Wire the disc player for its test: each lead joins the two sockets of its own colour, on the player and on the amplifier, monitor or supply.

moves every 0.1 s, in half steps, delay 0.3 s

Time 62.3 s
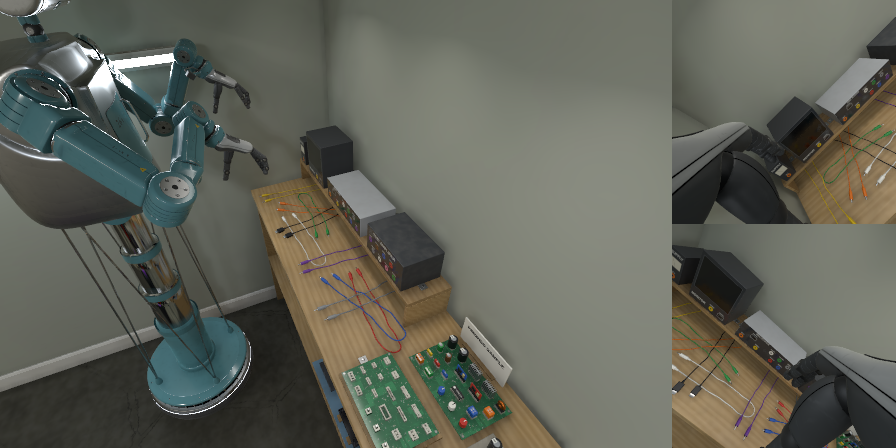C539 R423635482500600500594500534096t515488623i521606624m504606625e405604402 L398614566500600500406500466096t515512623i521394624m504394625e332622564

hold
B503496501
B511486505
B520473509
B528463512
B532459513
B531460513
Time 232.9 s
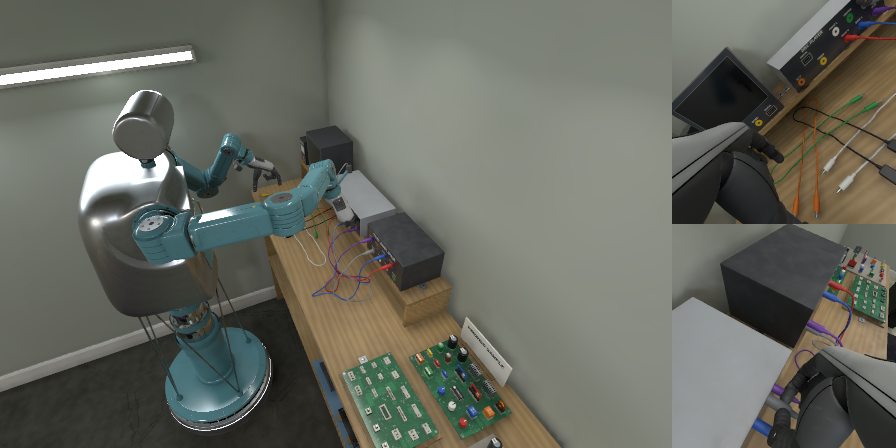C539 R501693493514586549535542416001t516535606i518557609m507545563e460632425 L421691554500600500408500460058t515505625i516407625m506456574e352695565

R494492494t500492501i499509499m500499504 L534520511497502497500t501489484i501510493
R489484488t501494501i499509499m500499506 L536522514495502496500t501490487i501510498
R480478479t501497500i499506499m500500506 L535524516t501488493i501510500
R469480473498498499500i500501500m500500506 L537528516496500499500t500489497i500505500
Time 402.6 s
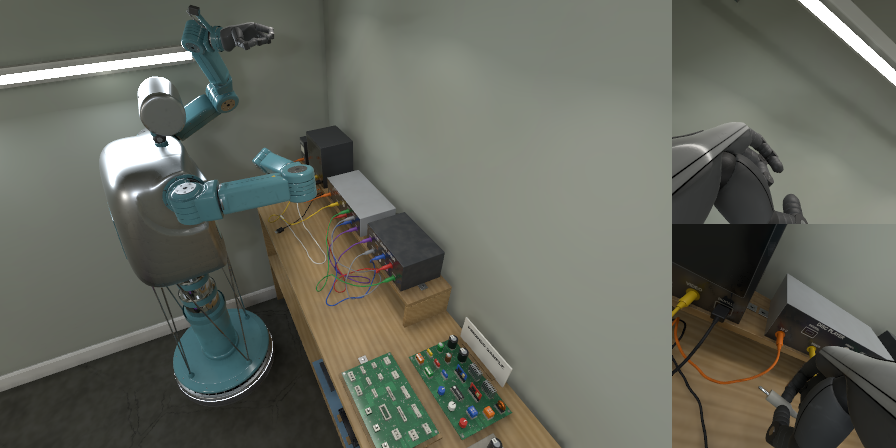C539 R455694530494599510599507491000t518537605i519557607m506544563e466636466 L447551510567517428426513435018t517476607i517430608m507457574e390605571

R567510438499588502500e498480487
R550522457500578500500e497486503
R532528479500560500500e498498514
R523524493500542500500
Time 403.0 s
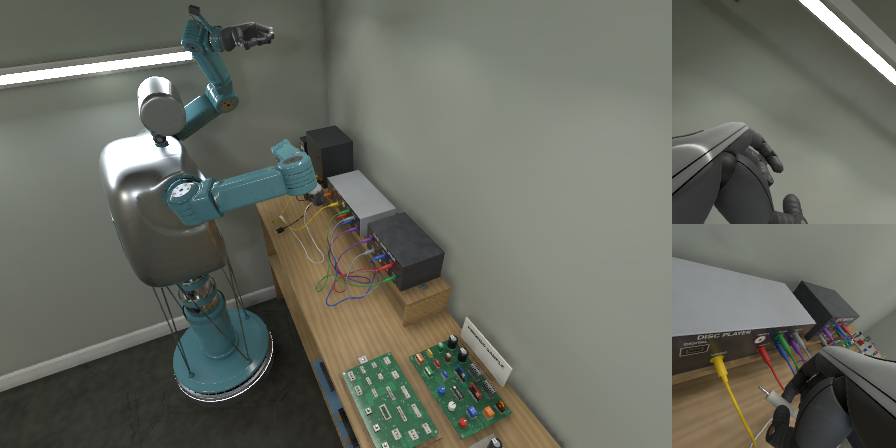C539 R472688511500599512572508431000t518537605i519557607m506544563e467622455 L447551510567517428426513435018t517476607i517430608m507457574e390605571

R530516506500522500500
R537506514498508499500
R535500516
R522500511
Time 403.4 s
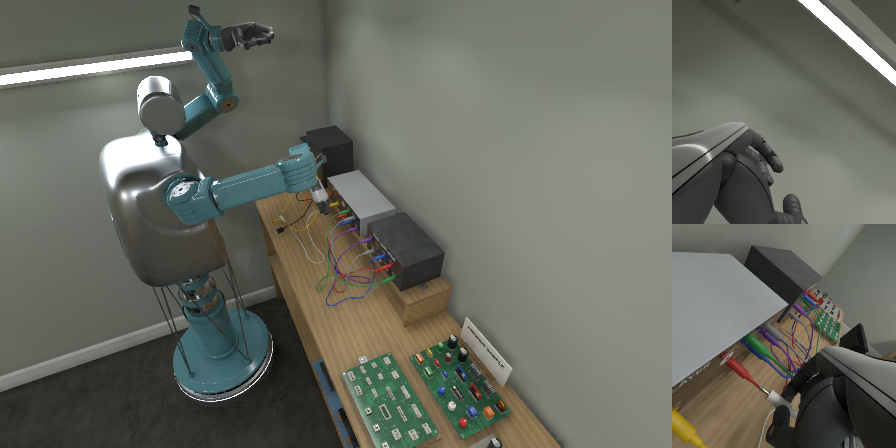C539 R479693507504599512540509409000t518537605i519557607m506544563e466622456 L447551510567517428426513435018t517476607i517430608m507457574e390605571

R511500504
hold
hold
hold
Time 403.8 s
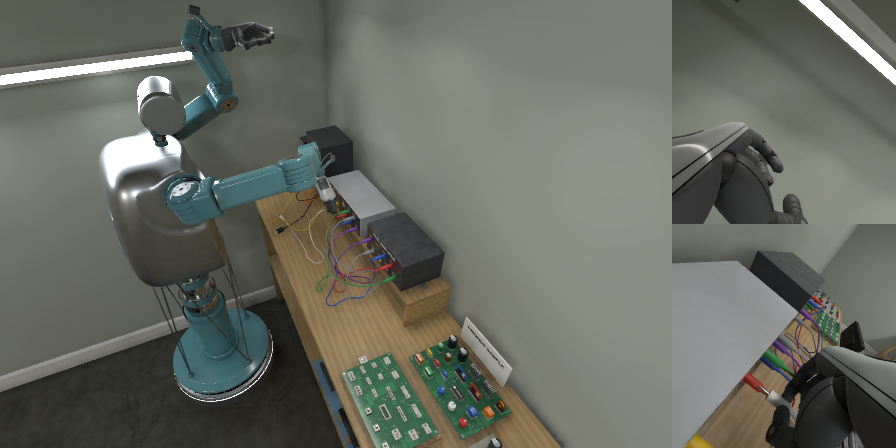C539 R485693510504599511538508408000t518537605i519557607m506544563e466623460 L447551510567517428426513434018t517476607i517430608m507457574e390605571

R509500505503500497500
R516500509504500495500
R516502509
R513502506
R511500506
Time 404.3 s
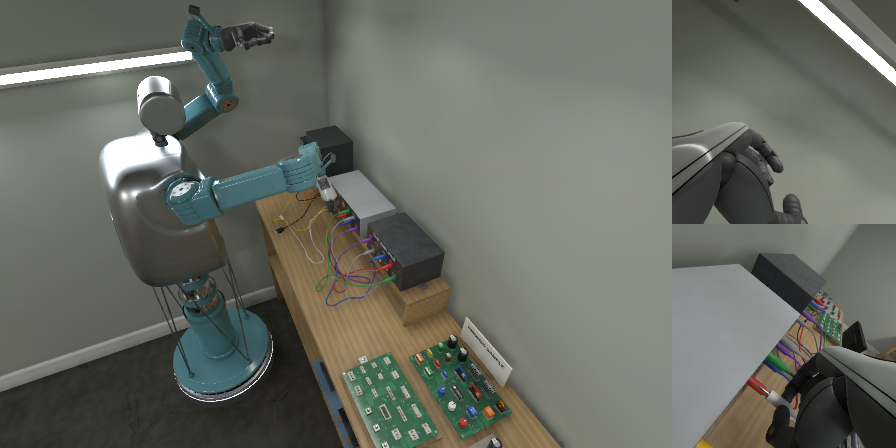C539 R486693510506599512539509408000t518537605i519557607m506544563e466624460 L447551510567517428426513435018t517476607i517430608m507457574e390605571

R511498506
R508500502501500498500
R504500501
hold
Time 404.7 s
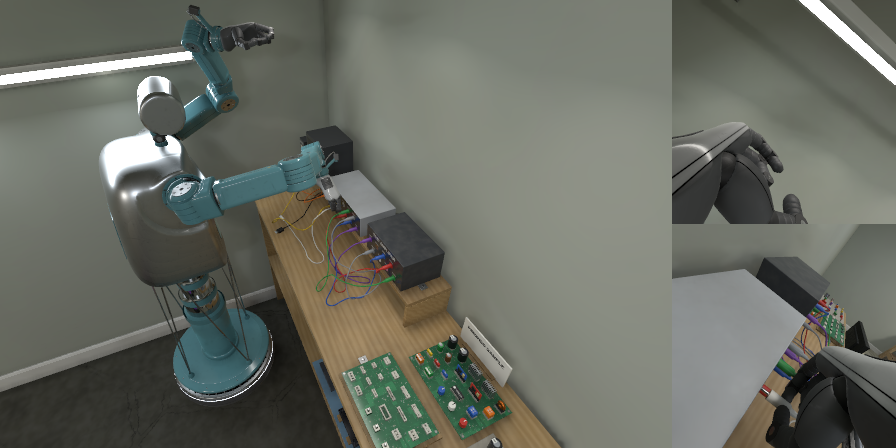C539 R489694512507599512539509408000t518537605i519557607m506544563e466624461 L447551510567517428426513435018t517476607i517430608m507457574e390605571

hold
R508500502t502516491i504482487m500501499
R513498506
R516498507
R516500509
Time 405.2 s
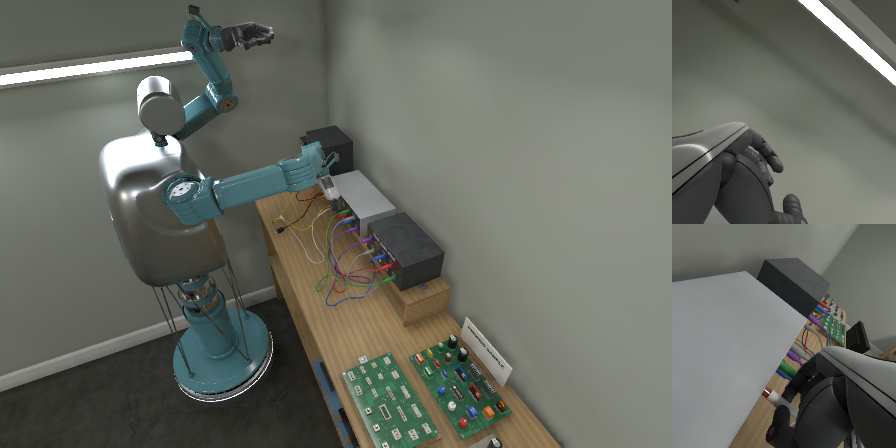C539 R490694512508599513539509408000t518537605i519557607m506544563e466624461 L447551510567517428426513435018t517476607i517430608m507457574e390605571

R518498510
R522498511
hold
hold
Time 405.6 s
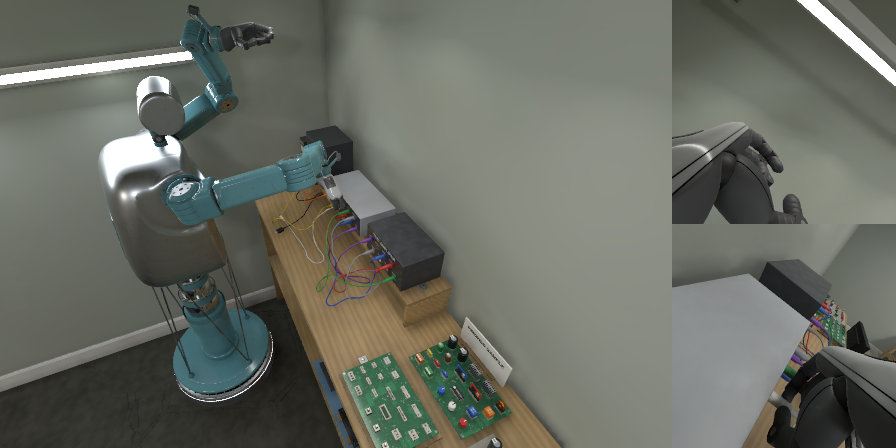C539 R491693512507599512539509408000t517537605i519557607m506545562e466625462 L447551510567517428426513435018t517476607i517430608m507457574e390605571

Rt505517490i504482488
hold
hold
R505500504t502509496i502490495
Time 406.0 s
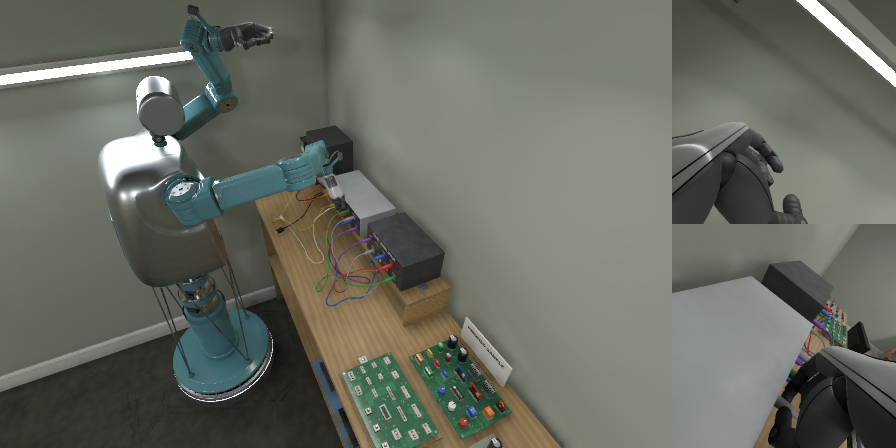C539 R493693513508599512539509408000t516537605i519557607m506545562e466625463 L446551510567517428426513435018t517476607i517430608m507457574e390605571

R501500503500500500500t500500499i500499500
R499502502t500499500i500501500
Rt500498500
Rt500498500i500501499
R499500502t500497501i500502499
R496490499t501493501i499507500m500499504
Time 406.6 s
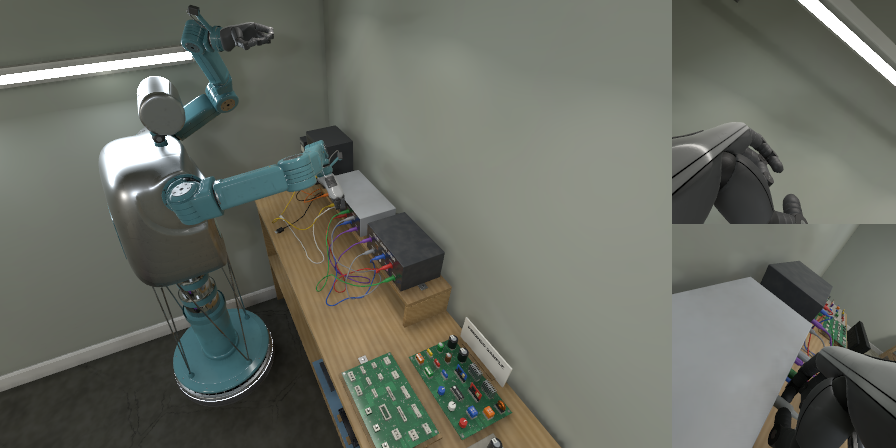C539 R493693513508599513538509408001t515536605i518559608m506545562e466625463 L447551510567517428426513435018t517476607i517430608m507457574e390605571

R491482495t501495501i499507500m500498507
R487482494m500499508
R485486493t501499500i500501500m500499507e499482491
R482490492500492500500t501499500m500500505
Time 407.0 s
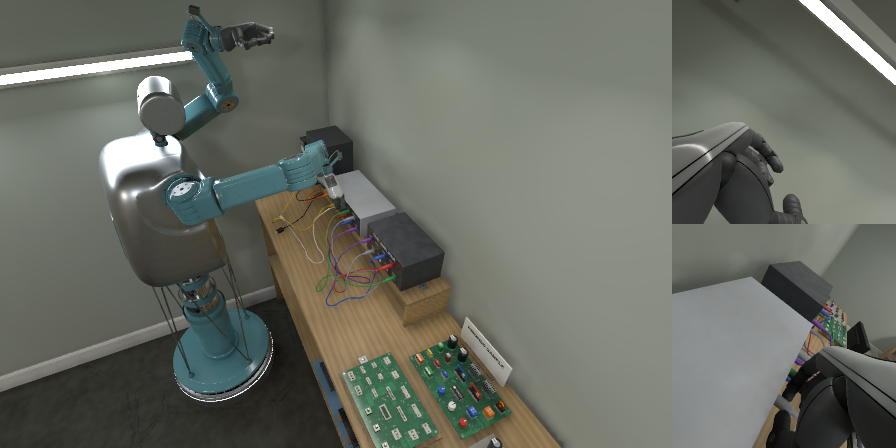C539 R492693513508599512539509408006t515532605i518562607m506545563e466625463 L447551510567517428426513435018t517476607i517430608m507457574e390605571

R477492493500484500500t501496500i500502500
R473492493497470501500t500495500i499504500m500500502
R470494496497456501500
R466496500498444499500
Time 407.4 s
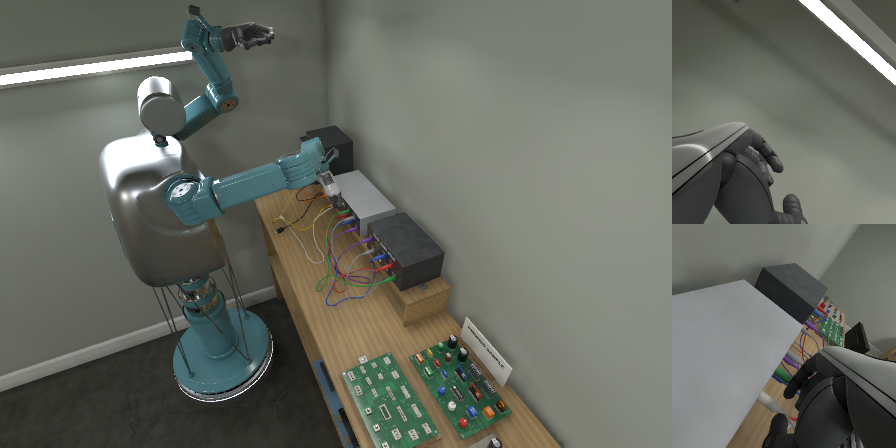C539 R489690512508599513540509409011t517529606i517566607m506543572e466621460 L447551510567517428426513435018t517476607i517430608m507457574e390605571

R461500502498436499500
R458506505498430499500e500488466
R455510508498426499500e500490466
R451516514498422499500e502498467
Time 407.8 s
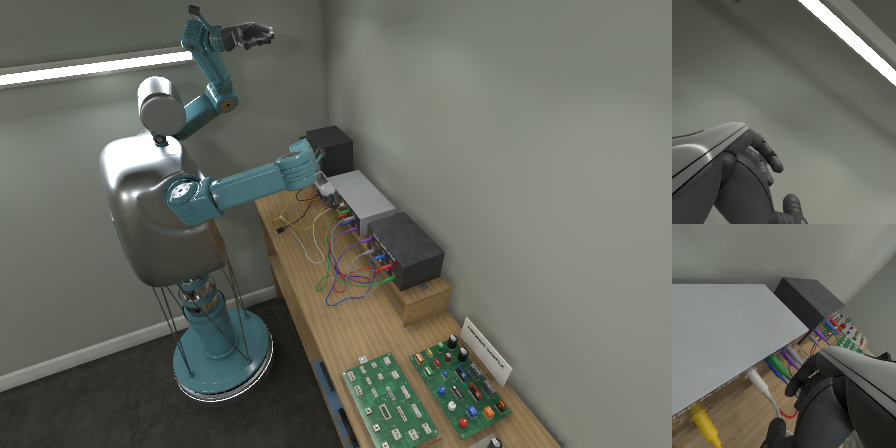C539 R483688511504599513565508425017t517524606i517570607m506543574e466619455 L447551510567517428426513435018t517476607i517430608m507457574e390605571

R450522517500416500500e502506467
R449526521500412500500e502508467
R446530522501410498500e503512472
R446536524501410498500e503520472
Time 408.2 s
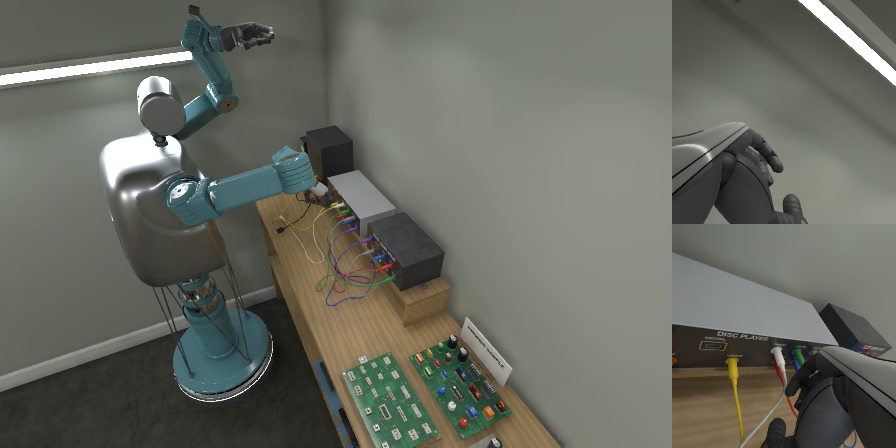C539 R473690513498599512595506468018t517524606i517570607m506543574e466618448 L447551510567517428426513435018t517476607i517430608m507457574e390605571

R448540525501408498500e502518473
R450542526501406498500
R450544526501406498500
R452548524500408500500e505534491
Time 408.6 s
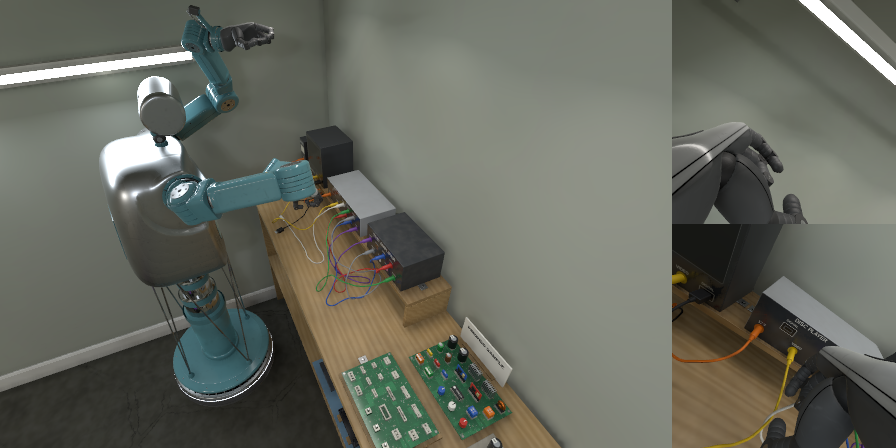C539 R462697517492599508595505532018t517524606i517570607m506543574e467620442 L447551510567517428426513435018t517476607i517430608m507457574e390605571

R458548524502410501500e505526504
R460546520504414501500e505526512
R463544517502418501500e505528518
R467538512503426499500e502514532
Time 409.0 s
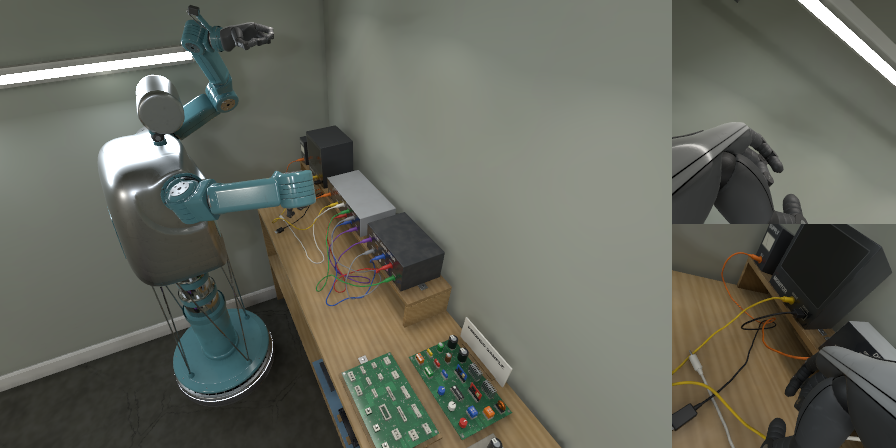C539 R451706522491600502553504584018t517524606i517570607m506543574e467625440 L447551510567517428426513434018t517476607i517430608m507457574e390605571

R472536510503434499500e500498544
R479530508503442499500e499500542
R483526507502448501500e502530520
R482526503502450501500
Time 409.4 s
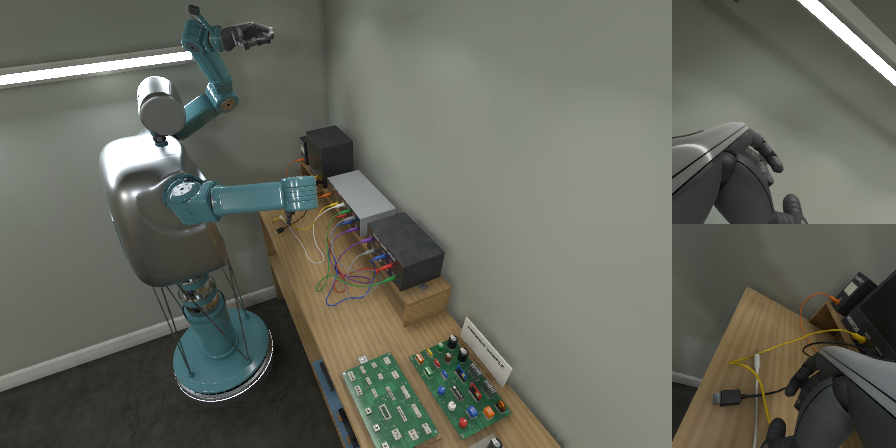C539 R443715526491600497497502600018t517524606i517570607m506543574e468629444 L447551510567517428426513435018t517476607i517430608m507457574e390605571

R482524498502452501500
R484522499502454501500
R486520498502466501500
R489518496502480501500
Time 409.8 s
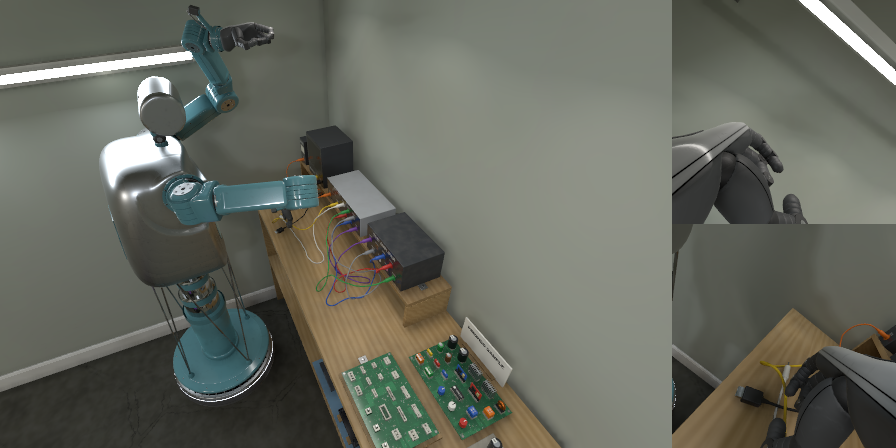C539 R439721527492600495460501592018t517524606i517570607m506543574e468635449 L447551510567517428426513434018t517476607i517430608m507457574e390605571

hold
R498504499
hold
hold
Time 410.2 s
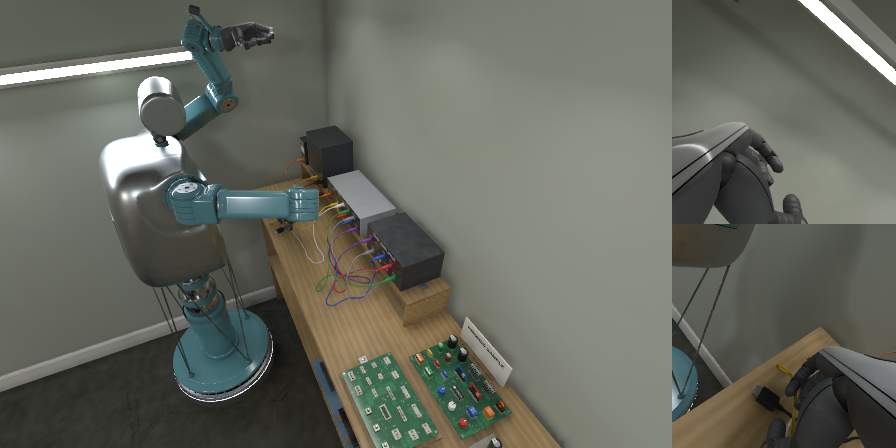C539 R436725527493600495439500579018t517524606i517570607m506543574e468644450 L447551510567517428426513435018t517476607i517430608m507457574e390605571

hold
R487514515495496496500
R475528525492494493500
R476534522e492506550
R490530511t500500501e494510525
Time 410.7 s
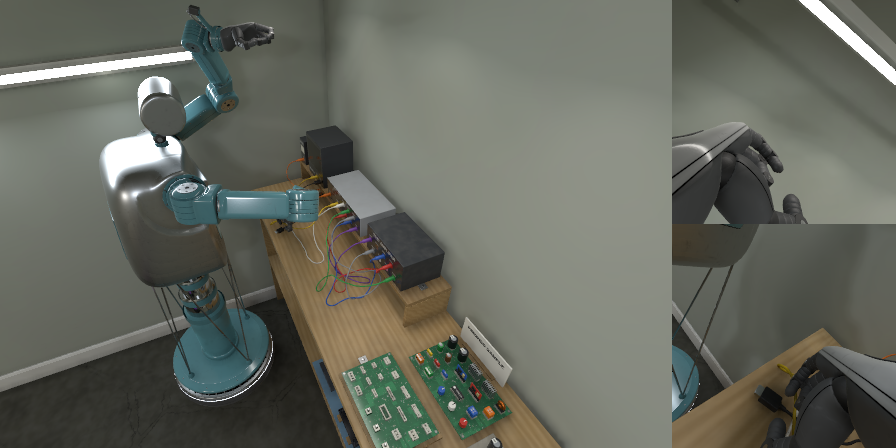C539 R436725527493600495438500579018t517524606i517570607m506543574e468644450 L447551510567517428426513435018t517476607i517430608m507457574e390605571

R497524501
R500516500t500502500i500498500
Rt501505500i501496501
hold
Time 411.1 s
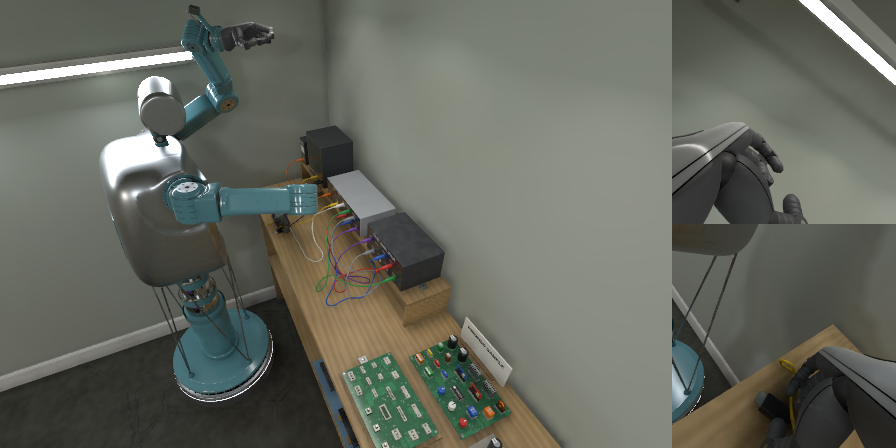C539 R432731530496600491436505577018t517524606i517570607m506543574e467646459 L447551510567517428426513435018t517476607i517430608m507457574e390605571

Ri500496501
R502506494498498499500t500502500i500496501
Ri499500500
Rt500502500i500501500
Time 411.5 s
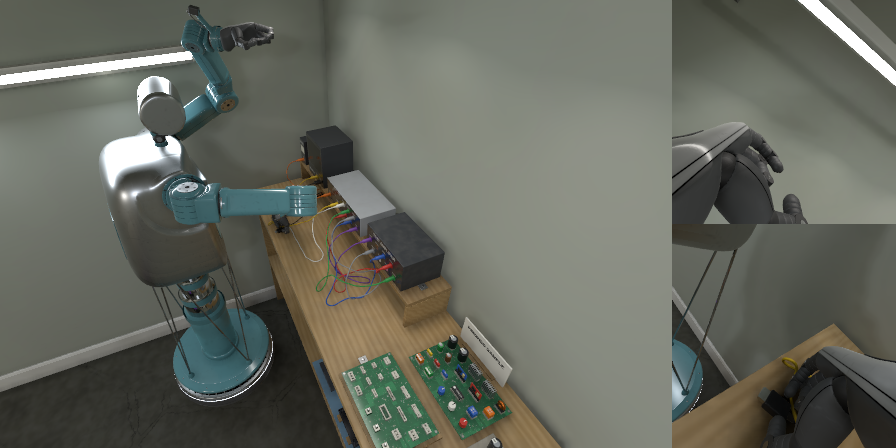C539 R432733531496600492436504577013t517527606i517568607m506543574e466647459 L447551510567517428426513435018t517476607i517430608m507457574e390605571

Rt500503500
R501506496t500503500
Rt500501500
Rt500502498i500495499m500500499
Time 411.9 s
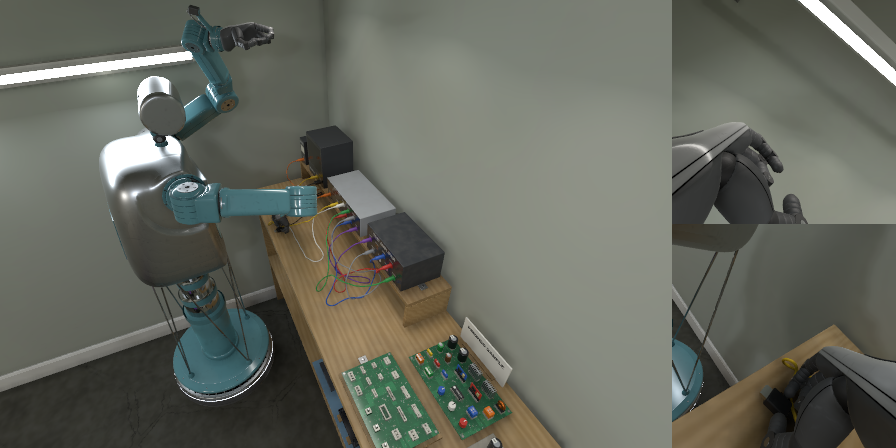C539 R432733531496600492436504577011t517529607i517568607m506543574e466647459 L447551510567517428426513435018t517476607i517430608m507457574e390605571

Rt501509495i502489496m500500497
Rt502517491i503482492
Rt502518491i503483492m500500497
Ri503483492m500500497
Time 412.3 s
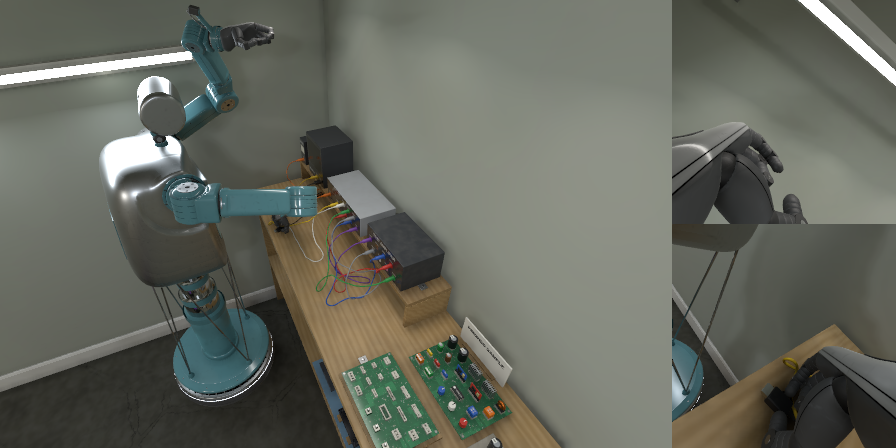C539 R432733531496600492436504577009t518531606i517568607m506543574e466647459 L447551510567517428426513435018t517476607i517430608m507457574e390605571

Rt502518490m500500497
Rt502518489i503482491m500500497
Rm500500497
R501504498t502518489m500500497
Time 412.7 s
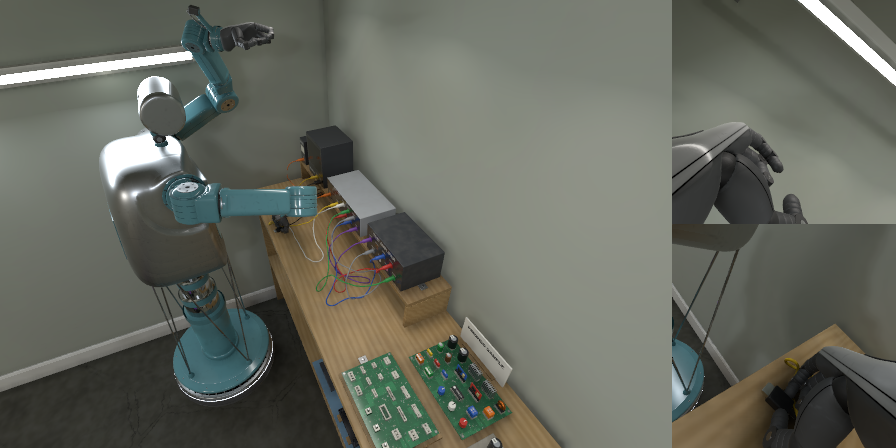C539 R432733531496600491436504577005t518534606i518565606m506543570e466647459 L447551510567517428426513435018t517476607i517430608m507457574e390605571

hold
Rt504519489i493484491m500500497
R501496498
R501490498
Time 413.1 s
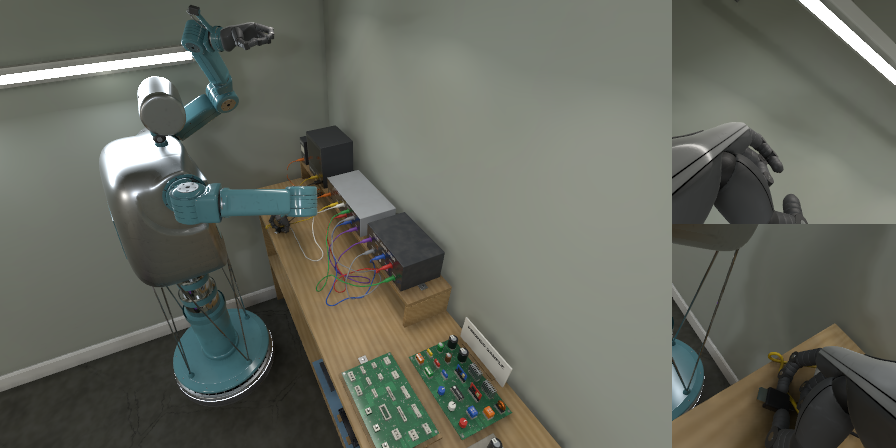C539 R432733531496600491436504577004t516534606i528563607m506543566e466647459 L447551510567517428426513435018t517476607i517430608m507457574e390605571

R502480501m500501499
R502472501
R504466501
R506460502500502500500
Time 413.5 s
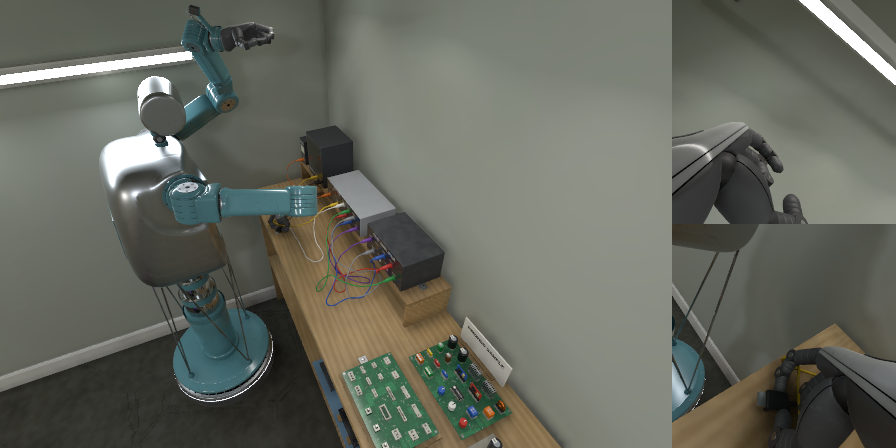C539 R432732530496600491436504577002t514536606i531562607m506543564e467646459 L447551510567517428426513435018t517476607i517430608m507457574e390605571

R508454502500514500500e504458493
R512448502500528500500
R516444501500542500500
R518440502500554500500e499432477
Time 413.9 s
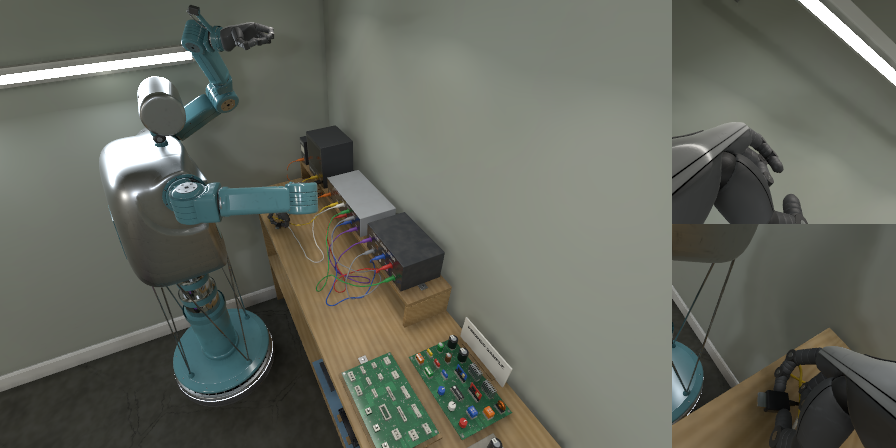C539 R433725531496600491436504577002t514536606i531562607m506544563e467642457 L447551510567517428426513435018t517476607i517430608m507457574e390605571

R519440500499560502500e498442468
R521440501499566502500e500466462
R527440500500574500500e500488460
R534440500500582500500e500494462
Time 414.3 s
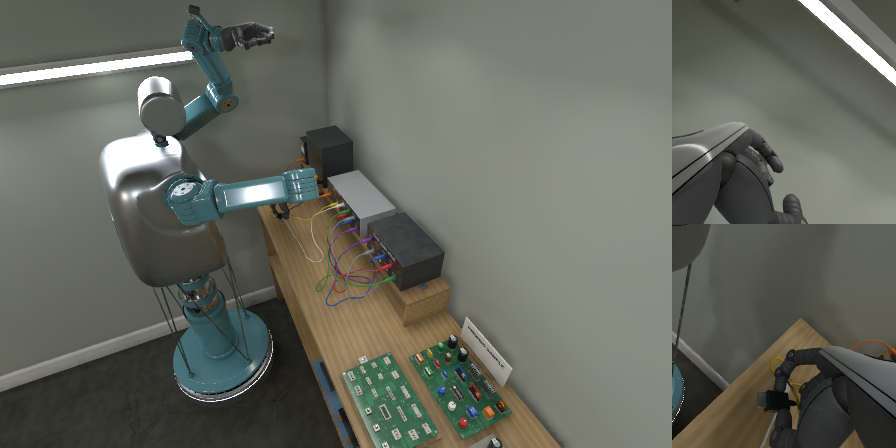C539 R436714531494600493460505591002t514536606i531562608m506544563e468629454 L447551510567517428426513435018t517476607i517430608m507457574e390605571

R538438500500588500500e497490476
R537444497500590500500e498486493
R542454495500594500500e499490508
R546460496500596500500t506518487i490483490m500501500e498486527
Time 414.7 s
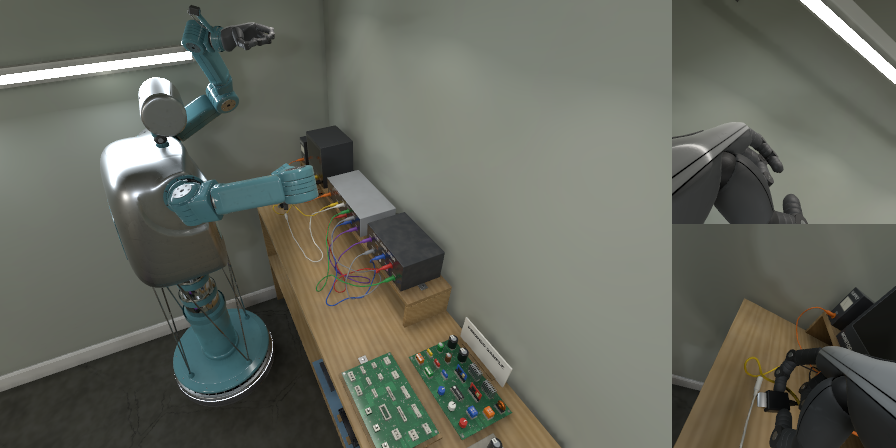C539 R441701531491600496510505599002t514537606i531562608m506544563e468624446 L447551510567517428426513435018t517476607i517430608m507457574e390605571

R544466493500598500500e495480541
R540472492500600500500e490476556
R540484492500598500500i495480488e491488558
R542490495498596499500e490494562
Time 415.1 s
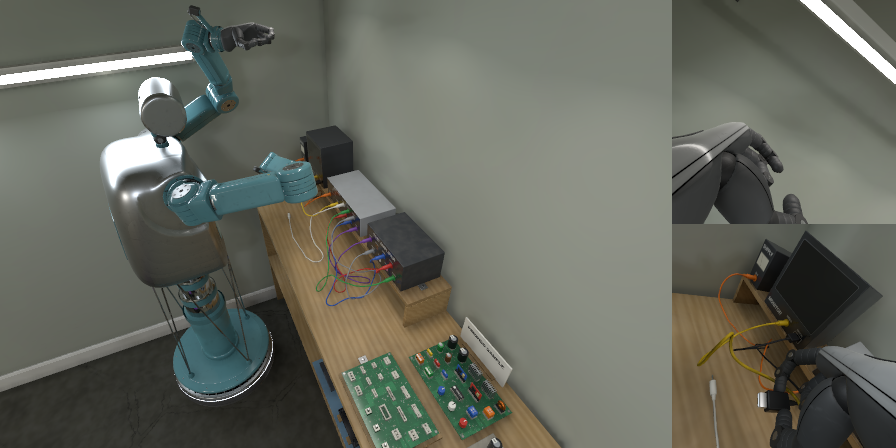C539 R450691530490599503569505572002t513537606i530563608m506544563e467622447 L447551510567517428426513434018t517476607i517430608m507457574e390605571

R538500493497596501500t506519488i499478487e487494565
R535504495498594499500e483492564
R531508495500588500500
R528512497500584500500
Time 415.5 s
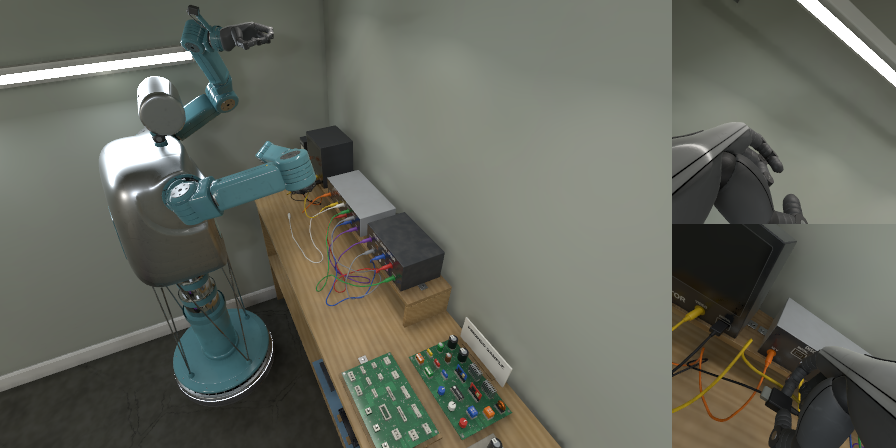C539 R459687529494599509599505510005t515535606i517565609m506545563e466619458 L447551510567517428426513435018t517476607i517430608m507457574e390605571

R524518497500578500500e486514550
R521518501498572499500e483504547
R518516502499564497500e481500544
R514516502501556498500e485504533
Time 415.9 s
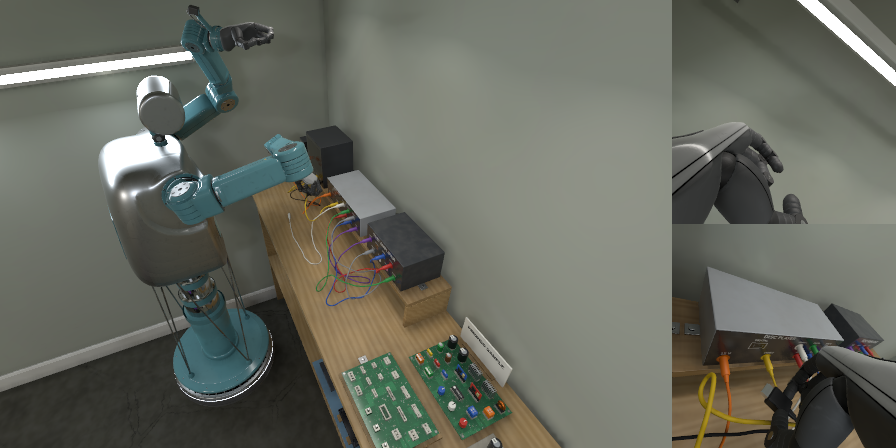C539 R466688528500599510585506448006t517534607i517564609m506545563e463620469 L447551510567517428426513435018t517476607i517430608m507457574e390605571

R510514501501542498500
R510512503500528500500
R520508509500516500500
R535504516
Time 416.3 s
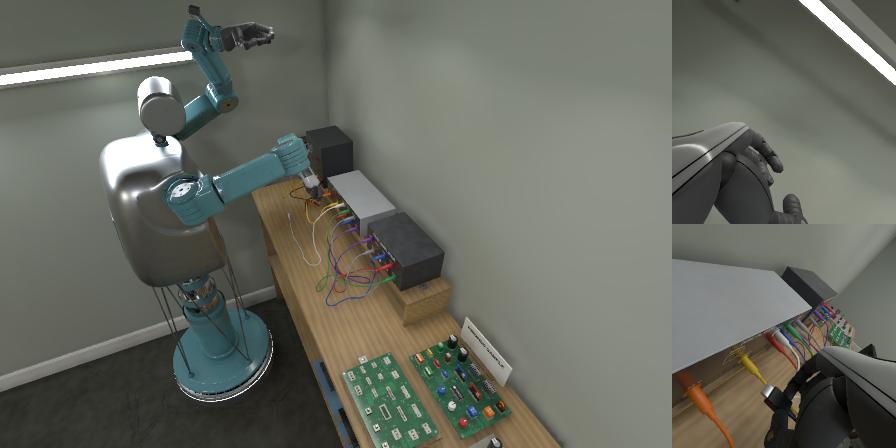C539 R470692528505599509551505414006t517534607i517564609m506545563e460621478 L447551510567517428426513435018t517476607i517430608m507457574e390605571

R537500516
R528500511
R513500504
R504500501
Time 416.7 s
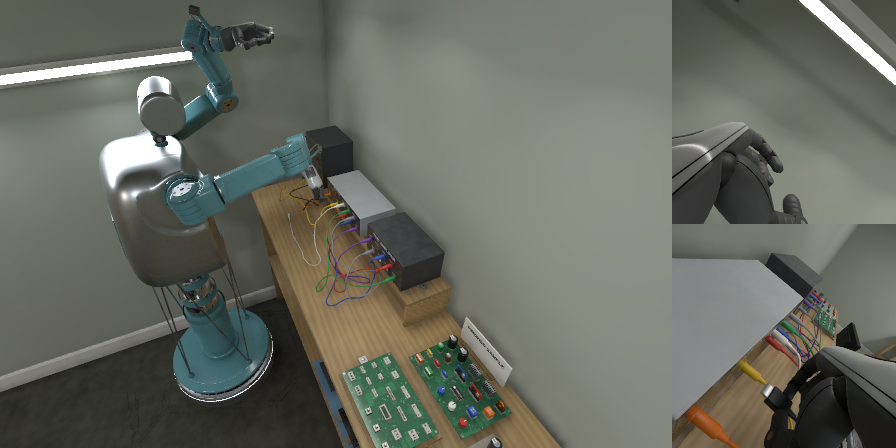C539 R474693530506600508539505408006t517534607i517564609m506545563e458624482 L447551510567517428426513435018t517476607i517430608m507457574e390605571

hold
hold
hold
hold
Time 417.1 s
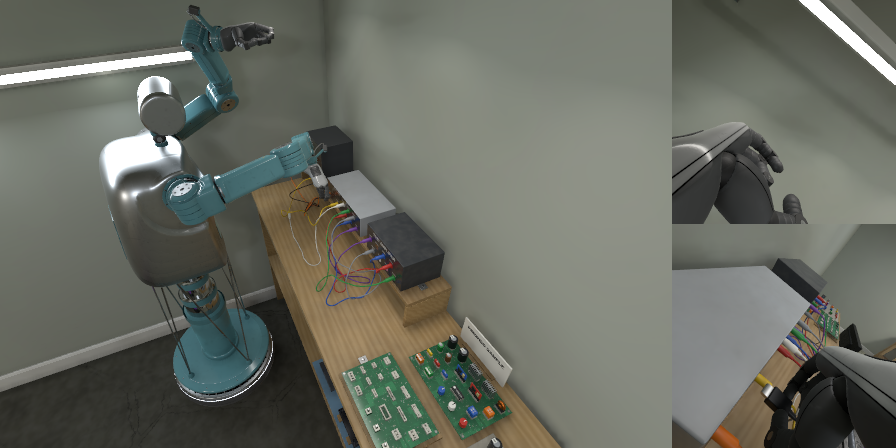C539 R478694531506599508539505408006t517534607i517564609m506545563e458625483 L447551510567517428426513435018t517476607i517430608m507457574e390605571

R504496506501492504500
R510494509502484507500
R510494508501488504500
R507498504
R507500504
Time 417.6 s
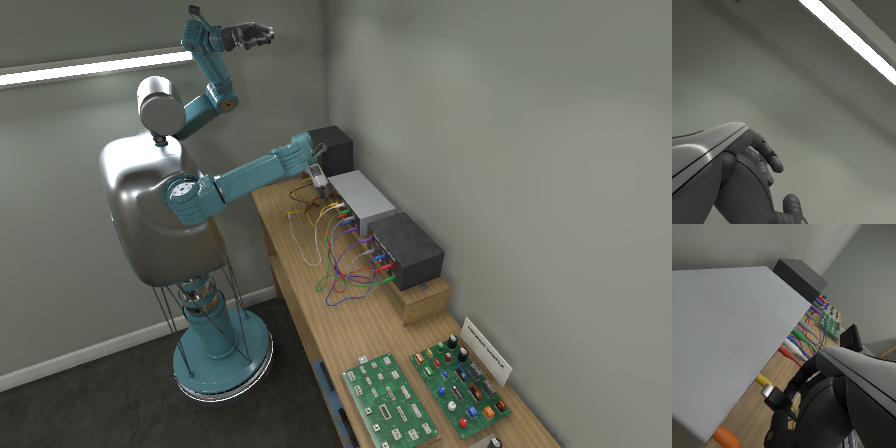C539 R478693532505600508541505409006t517534607i517564609m506545563e458625483 L447551510567517428426513435018t517476607i517430608m507457574e390605571

R509500505
R513500504
R511500504
R508500502
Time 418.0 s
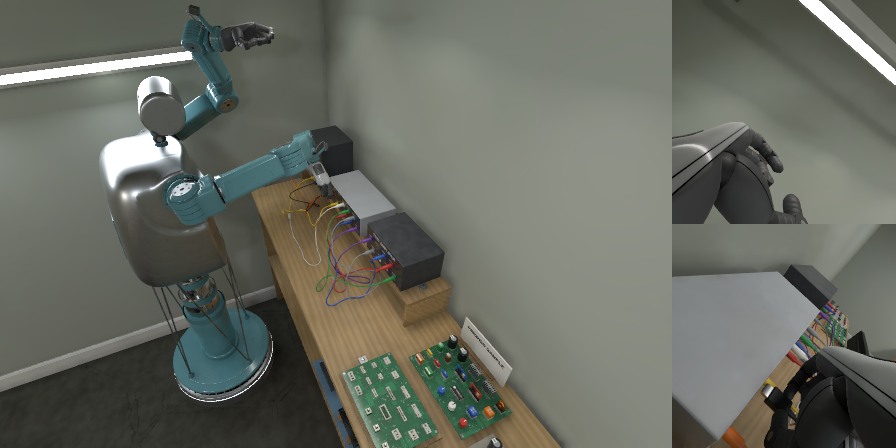C539 R480693533503600509545507411006t517534607i517564609m506545563e458625483 L447551510567517428426513435018t517476607i517430608m507457574e390605571

hold
hold
R508500502t504523485i505478486
R511498504t504524484i505477485
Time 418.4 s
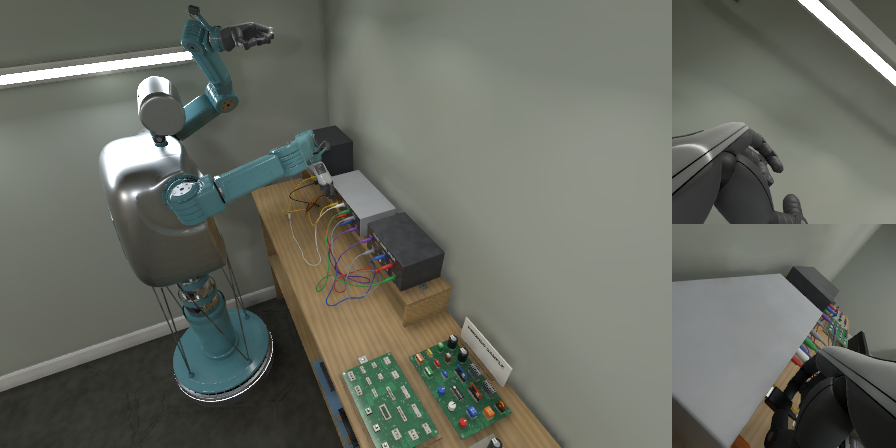C539 R481693534502600508545506411006t517534607i517564609m506545563e457626484 L447551510567517428426513435018t517476607i517430608m507457574e390605571

R513498506i505476484
R511498506t504525483
R509500505
hold
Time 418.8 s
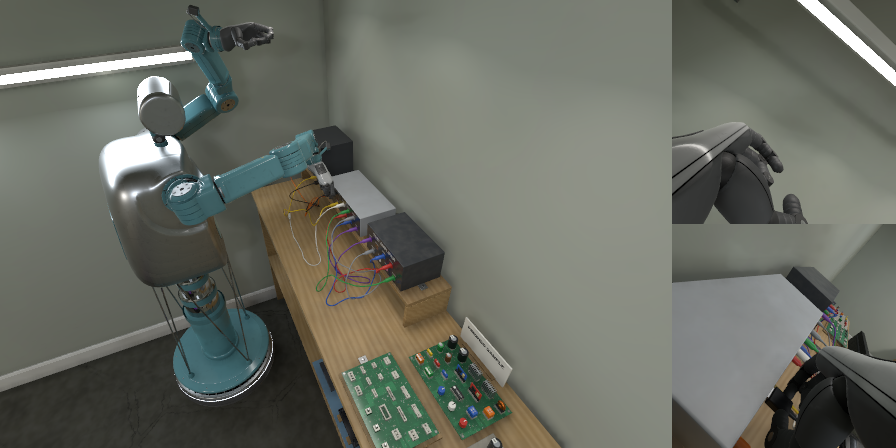C539 R482693534503600508545506411006t517534607i517564609m506545563e457626484 L447551510567517428426513435018t517476607i517430608m507457574e390605571

hold
R511500506
R515498507
R516498509
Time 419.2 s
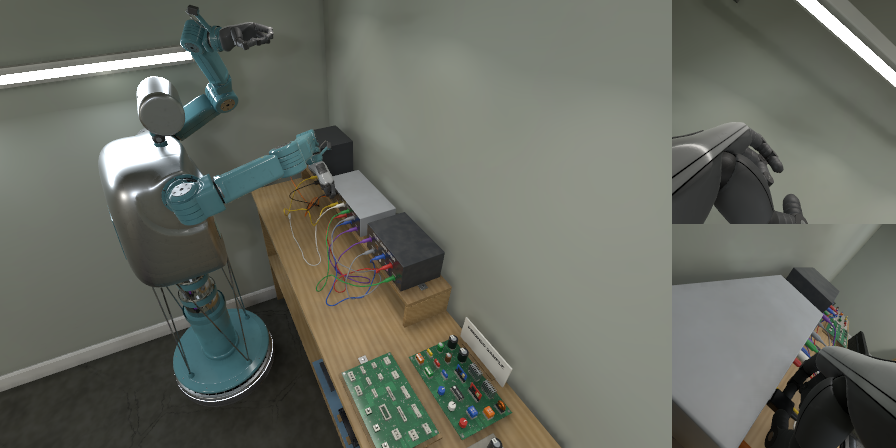C539 R482693534502600508545506411006t516534607i518564609m506545563e457626484 L446551510567517428426513435018t517476607i517430608m507457574e390605571

R512500508
R510500508
R511500510
R511500510
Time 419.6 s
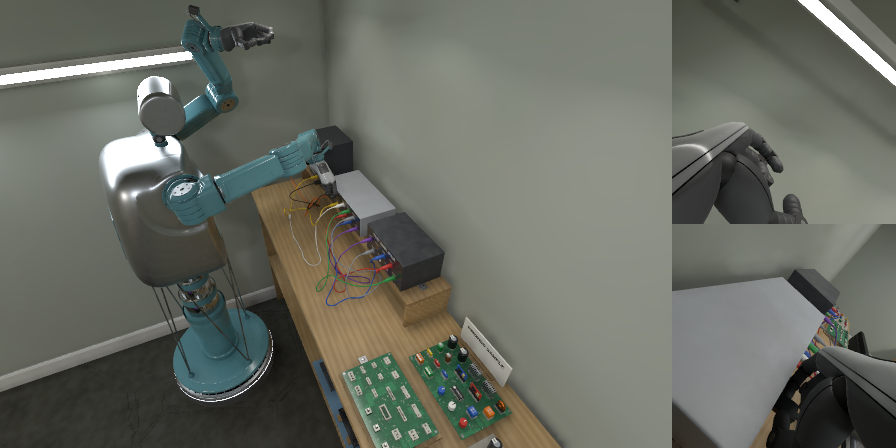C539 R484692534503600508545506411005t515534607i518564609m506545563e457626485 L447551510567517428426513435018t517476607i517430608m507457574e390605571

hold
hold
R506498506
hold
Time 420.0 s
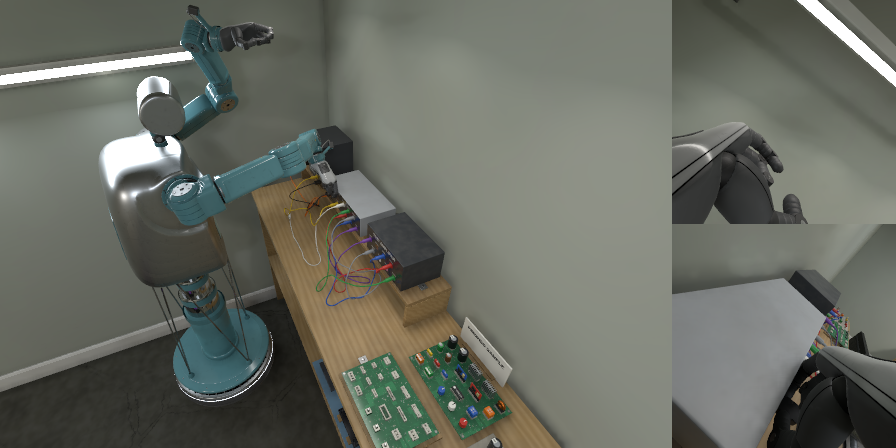C539 R485692535503600508545506411005t515534607i518565609m506545563e456627486 L447551510567517428426513435018t517476607i517430608m507457574e390605571

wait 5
R508500509
R510498509
R511498512
R513500513
